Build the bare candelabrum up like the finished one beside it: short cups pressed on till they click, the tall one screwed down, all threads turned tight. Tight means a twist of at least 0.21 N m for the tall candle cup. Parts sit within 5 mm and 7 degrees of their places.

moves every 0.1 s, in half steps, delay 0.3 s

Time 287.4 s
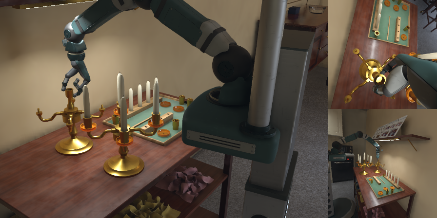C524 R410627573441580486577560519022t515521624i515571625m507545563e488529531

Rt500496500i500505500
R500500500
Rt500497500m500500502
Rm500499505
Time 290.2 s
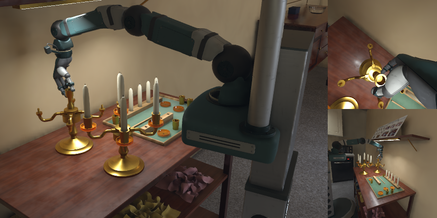C524 R409627573552580469431560541030t515516624i515578625m507543574e479554536

R504500489500390500500
R504498489500392500500
R508498490500392500500
R509500492500392500500
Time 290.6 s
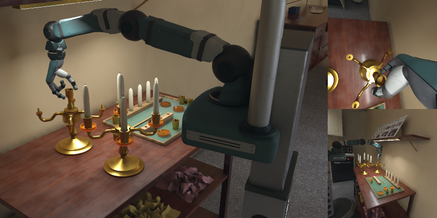C524 R409627573558580516423560479030t515516624i515578625m507543574e477552533

R511500496500394500500
R511500496500394498500
R510500498500394498500
R510500500500400500500
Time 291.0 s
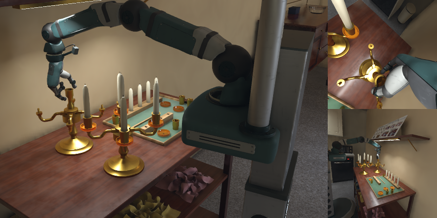C524 R409627572534580550454560434030t515516624i515578625m507543574e479545530

R509498502500418500500
R507498503500440500500t499505500i500495500
R502500502500464500500
Rt500505500i500495500
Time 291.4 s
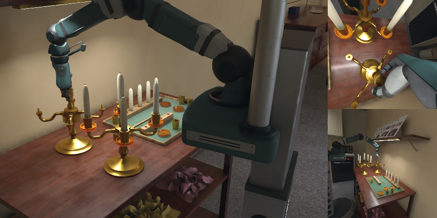C524 R410627572486580559518560422030t515516624i515578625m507543574e483534527

Rt500505500i500495500
Rt500499500i500495500
Rt500502499i500497499
Rt501507499i501494499m500500498
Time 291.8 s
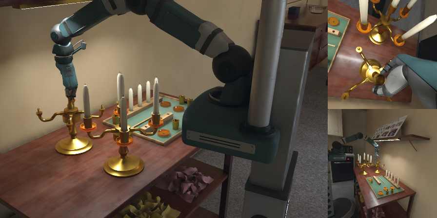C524 R410627572473580554535560428024t515519625i515573625m507543574e484533527

Rt501512498i501491498m500500497
R500500500500502500500m500500497
R498500500500518500500t501511498i501490498m500500497
R496500499500540500500m500500497
R493500497500568500500m500500497
R492500500500590500500m500500497
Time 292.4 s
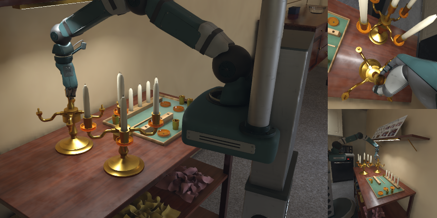C524 R410627572475580555534560428021t515521624i515571625m507543571e483534527

R490502502500602500500
R488500502500606500500m500500497
R491500506500606500500
R491502508500606502500
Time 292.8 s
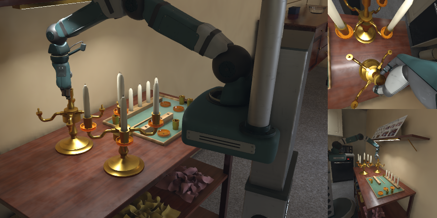C524 R409627572501580560500560420021t514521624i515571625m507543568e481538528

R494502509500608502500m500501498
R496500511500610500500
R498500511500610500500
R500502512500610500500
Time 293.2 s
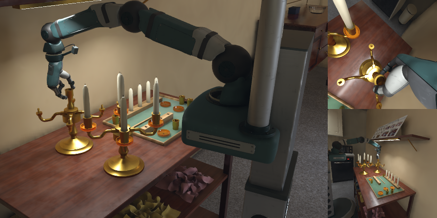C524 R409627572547580538438560449021t514521624i515571625m507543565e477551532

R502500512500608500500
R506502511500610500500
R508502511500610500500
R510500508500608500500t504510498m500501499
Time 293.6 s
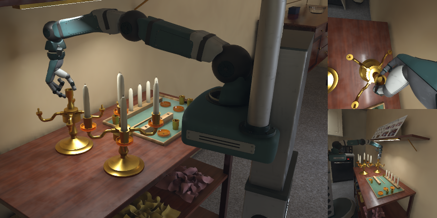C524 R408627573560580499420560502021t513522624i515571625m507544563e477555535

R511502506500608500500
R513502503500608500500
R513502502500608500500
R512502500500606498500
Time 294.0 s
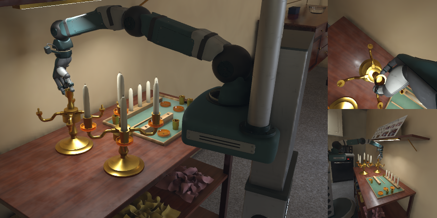C524 R409627574536580452452560564022t514522624i515572625m507545563e481548537

R513502495500604498500
R511502494500602500500
R511500492500602500500
R508500490500600498500
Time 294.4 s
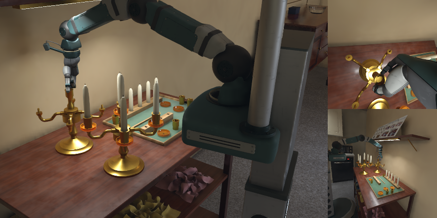C524 R409627574497580440503560580022t515522624i515572625m507545562e485540537

R506502491500600498500
R506502489500596500500
R504502489500580500500
R500500492500560500500t501508499i501492499
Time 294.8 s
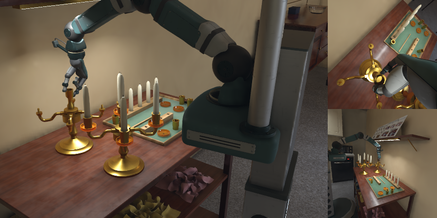C524 R410627574454580462562560551022t516522624i515572625m507545562e488531533

R499500496500534500500t499503500i500497500
Rt499499500i500501500
Rt500497500i500503500
Rt500495500i500504500
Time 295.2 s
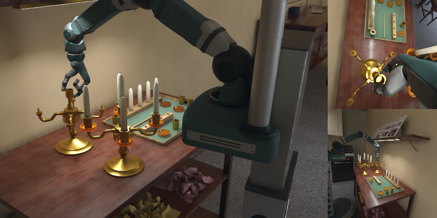C524 R410627573441580489578560515022t516522624i515572625m507545562e488529531

hold
hold
Ri500501500m500499505
Ri500501500m500499506
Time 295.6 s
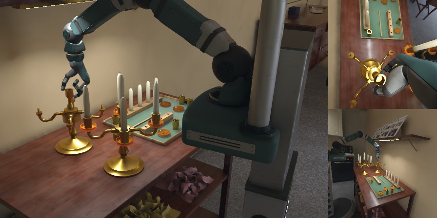C524 R410627573440580492579560511028t516518624i515576625m507545562e488529531

Rm500500506
Rm500500506
Rm500499505
Rm500499504
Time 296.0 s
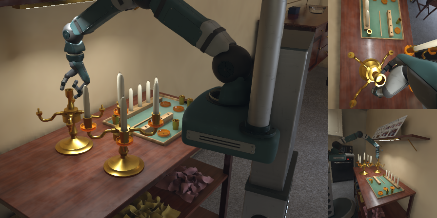C524 R410627573440580492579560511030t515516624i515577625m507544567e488529531

R500500500500498500500
R500500502500482500500
R501502504500462500500
R499502506500436500500
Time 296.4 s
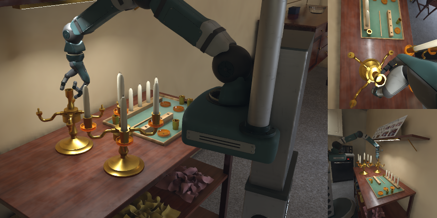C524 R410627573440580491579560512029t515516624i515577625m507543573e488529531

R496500509500414500500
R493498507500404500500
R493500506500400500500
R491500506500400500500
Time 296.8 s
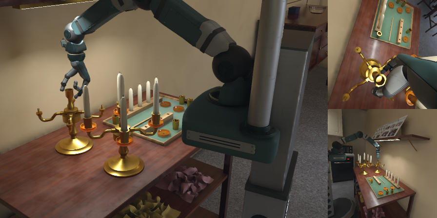C524 R410627573450580467567560544029t516516624i515577625m507543574e488531533

R491500504500398500500
R490500502500396500500
R490500500500396500500
R489500498500394500500
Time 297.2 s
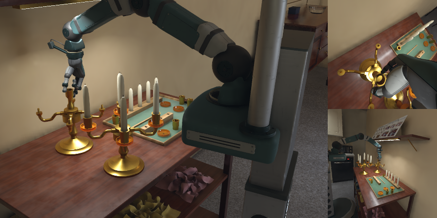C524 R410627574480580443527560575029t516516624i515577625m507543574e486536535

R489500494500392500500
R491500494500392500500
R492500491500392500500
R494500489500392500500
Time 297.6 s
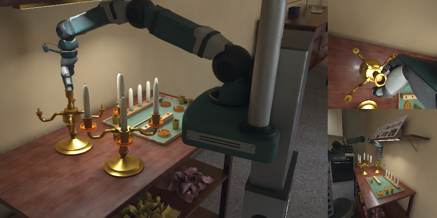C524 R409627574526580445467561572029t516516624i515577625m507543574e483545537

R498500488500390500500
R500500490500390500500
R502500489500390500500
R504500489500390500500
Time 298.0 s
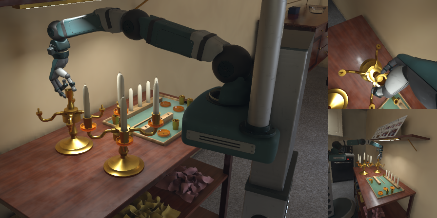C524 R409627573559580486423560519029t516516624i515577625m507543574e478555535

R504500489500392500500
R506500491500392500500
R509500494500392500500
R511498496500394500500
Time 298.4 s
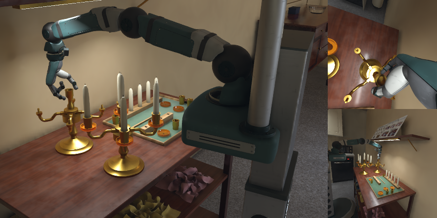C524 R409627573554580527429560464029t516516624i515577625m507543574e477552533

R511498496500396500500
R510500498500396500500
R510500500500398498500
R509500502500416498500
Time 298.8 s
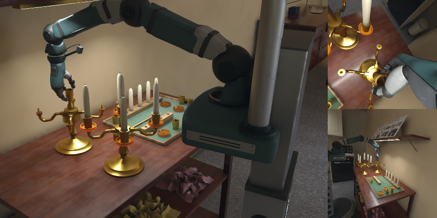C524 R409627572513580559482560422029t516516624i515577625m507543574e480540528

R507500503500438500500t499505500i500495500
R502500502500466500500
Rt500505500i500495500
Rt500499500i500495500
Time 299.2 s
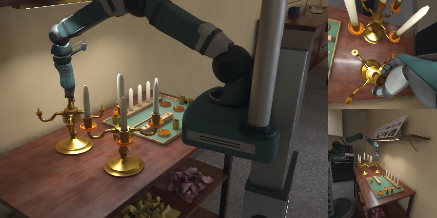C524 R410627572477580555531560426028t515517624i515576625m507543574e483534527

R500500500500500500500t500501500i500498500
Rt500506499i501495499m500500499
R500500500t500511498i501491498m500500497
Rt500511498i501490498
R500500500500502500500t500512498i501490498m500500497
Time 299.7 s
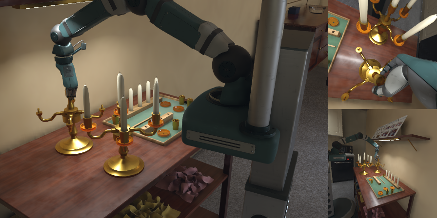C524 R410627572474580554535560428024t515519625i515572626m507543574e483533527

R498500498500518500500m500500497
R496500499500540500500m500500497
R493500497500568500500m500500497
R489500498500590500500
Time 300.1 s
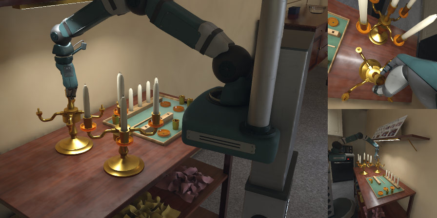C524 R410627572477580555531560426022t515520624i515571625m507544570e483534527

R490502500500602500500t503511498m500500497
R488500502500606500500
R491500506500606500500m500500497
R491502508500606502500
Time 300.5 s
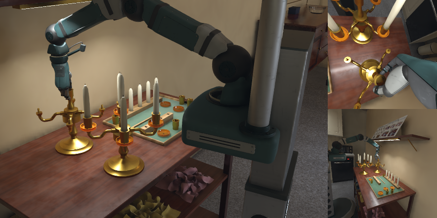C524 R409627572513580559484560422022t513520624i515571625m507544566e480541528

R494502509502608502500
R496500511500608500500t504511498m500501499
R498502513500610500500
R500502512500610500500
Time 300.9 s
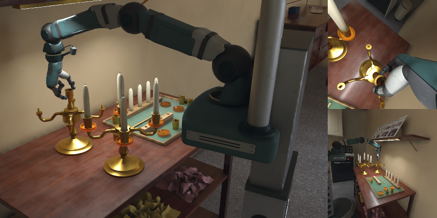C524 R409627572547580538438560449022t513521624i515571625m507544564e478548531

R504500511500610500500
R507502513500610500500
R508502511500610500500
R512502508500610500500
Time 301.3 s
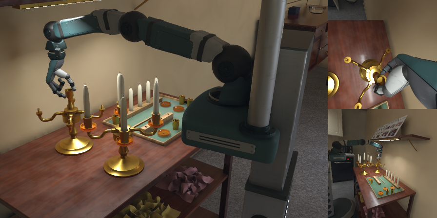C524 R408627573559580487422560517021t514522624i515572625m507545563e478556535

R514502507500608500500
R515502503500608498500
R515502501500608498500
R514502499500606500500
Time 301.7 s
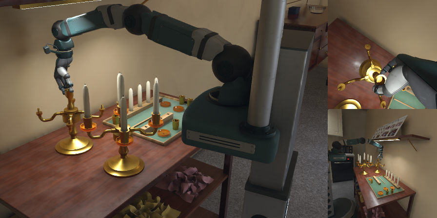C524 R409627574536580452451560564021t515522624i515572625m507545563e480550537

R513502495500604500500
R513502493500604498500
R513502491500602498500
R510502490500600498500
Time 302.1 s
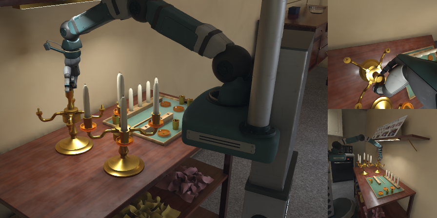C524 R409627574486580442518560578021t516522624i515572625m507545563e486538536

R510502488500600498500
R508502488500598500500t500509499
R504502489500580500500
R502502491500558500500t500508499i501492499
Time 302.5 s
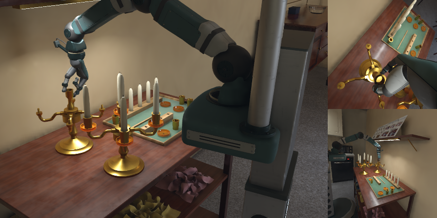C524 R410627574450580466566560545021t517522624i515572625m507545563e488531533

R501502494500532498500t500503499i500497499
Rt500499500i500501500
R500502498500502500500t501497500i500503500
Rt500496500i500505500
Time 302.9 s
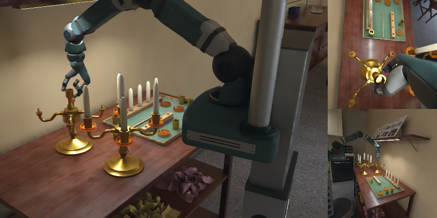C524 R410627573440580490579560513022t516521624i516571625m507545563e488529531

hold
Rm500499502
Rt499499500m500499506
Rt499499500i500501500m500499508
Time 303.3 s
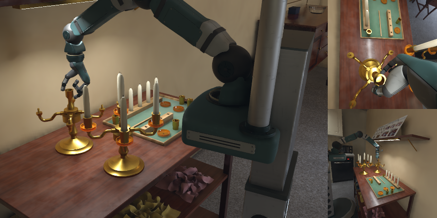C524 R410628573440580492579560511027t517518624i515575625m507545563e488529531

Rm500499507
Rm499500505
Rm499501503
Rm500501502
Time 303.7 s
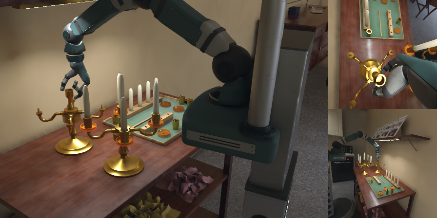C524 R410628573440580492579560511029t516516624i515577625m507543570e488529531

R500500500500498500500
R500498502500482500500
R499498504500462500500
R497500507500436500500
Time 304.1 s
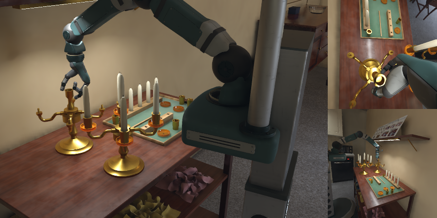C524 R410628573440580491579560511030t516516624i515578625m506544574e488529531

R496500509500414500500
R494500509500402500500
R493500506500400500500
R491500504500398500500
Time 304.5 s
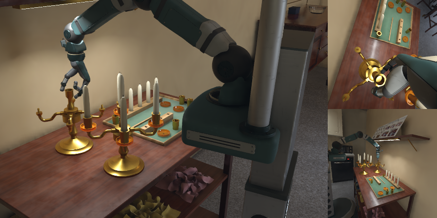C524 R410627573447580471570560538030t516516624i515578625m506544574e488530532

R491500504500398500500
R488500502500396502500
R490500500500396502500
R489500496500394500500
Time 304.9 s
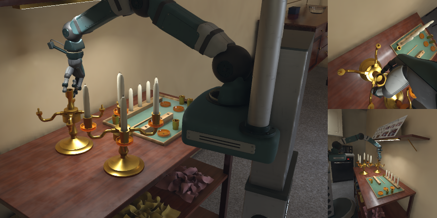C524 R410627574486580441519560577030t516516624i515578625m506544574e485538536

R491500496500394500500
R491500494500392500500
R492500491500392500500
R494500489500392500500
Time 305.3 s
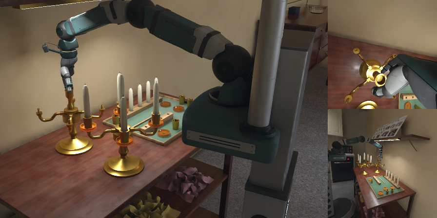C524 R409627573531580448460560569030t516516624i515578625m506544574e482548537

R496500489500390500500
R500500490500390500500
R502500489500390500500
R504500489500390500500
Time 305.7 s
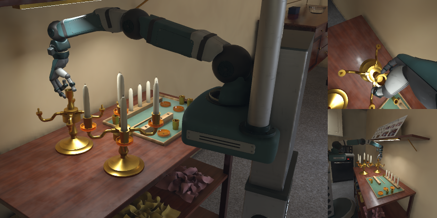C524 R409627573557580480425560527030t516516624i515578625m506544574e479554536

R506500489500392500500
R508500490500392500500
R509498492500392500500
R509498496500394498500
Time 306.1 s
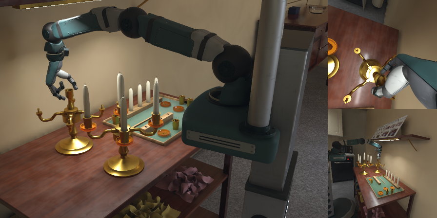C524 R409628573554580527429560464030t516516624i515578625m506544574e477552533

R512500498500394498500
R512500498500394500500
R510498500500400500500
R508500500500418500500
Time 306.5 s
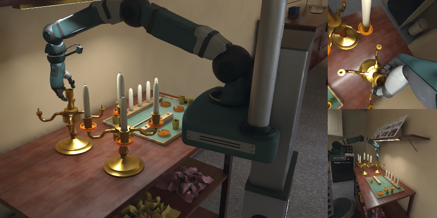C524 R409628572513580559483560422030t516516624i515578625m506544574e480540528

R505500503500440500500t500505500i500496500
R502500502500466500500
Ri500496500
R500500500500498498500t500499500i500496500
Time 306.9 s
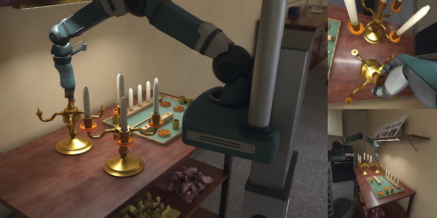C524 R410627572479580557528560425030t516516624i515577625m506544574e483534527

hold
R500500500500500500500i500496500
Rt500503500i500499500
Rt500508499i500495499m500500498
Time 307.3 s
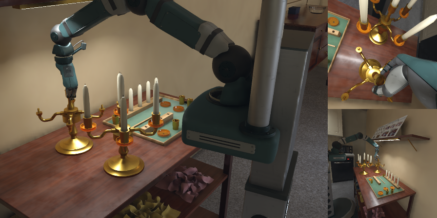C524 R410627572474580554535560428025t516518624i515572625m506544574e483533527

R500500500500502500500m500500497
R498500500500520500500t500508499i501493499m500500497
R496500499500540500500t500509499i501492499m500500497
R493502497500568500500t501510498i501491498m500500497
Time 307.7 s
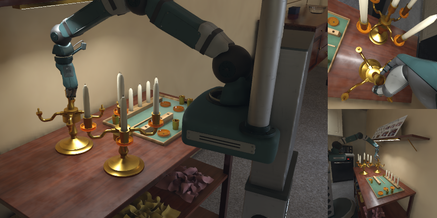C524 R410627572474580554535560428023t515520624i515571625m507544573e483533527

R490502500500590500500t502511498i501490498m500500497
R490502500500600500500i501490498m500500497
R490500502500604500500
R491500506500606500500t503512498m500500497
